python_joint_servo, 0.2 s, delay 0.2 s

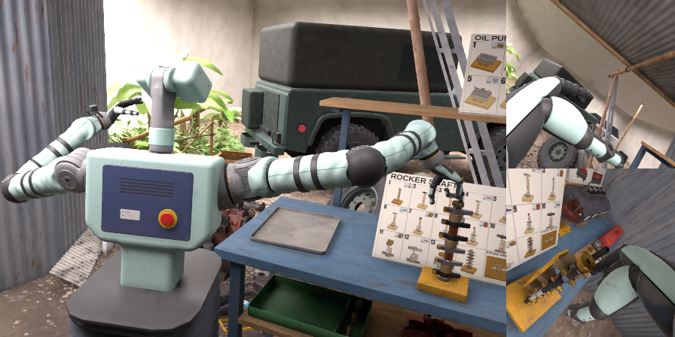R joints 95 137 -90 88 -138 98 -142, 193 -761 268, 0 0 -100, -10 -99 0, 36, tips 13 8 105, 11 75 105, 6 37 62. L joints 24 65 12 119 108 -19 63, 480 252 431, 22 -97 15, -89 -26 -37, 81, tips 13 10 103, 18 -89 104, 3 -89 105. Torso joints 239. Base. Camera -983 -385 633, 96 13 -26, 15 -99 5
right.servo_j([1.654, 2.393, -1.578, 1.543, -2.405, 1.704, -2.480])
right.gripper.move(0.036)
right.move_thumb(0.013, 0.008, 0.105)
right.move_index(0.011, 0.075, 0.105)
right.move_middle(0.006, 0.037, 0.062)
left.servo_j([0.420, 1.131, 0.203, 2.080, 1.887, -0.335, 1.092])
left.gripper.move(0.081)
left.move_thumb(0.013, 0.010, 0.103)
left.move_index(0.018, -0.089, 0.104)
left.move_middle(0.003, -0.089, 0.105)
torso.move(0.239)
base.move(0.000, 0.000, 0.000)

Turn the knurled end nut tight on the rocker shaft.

right.servo_j([1.641, 2.332, -1.571, 1.508, -2.397, 1.705, -2.462])
right.gripper.move(0.031)
right.move_index(0.014, 0.067, 0.105)
right.move_middle(0.006, 0.037, 0.063)
left.servo_j([0.421, 1.136, 0.200, 2.082, 1.881, -0.330, 1.098])
base.move(0.000, 0.000, 0.001)
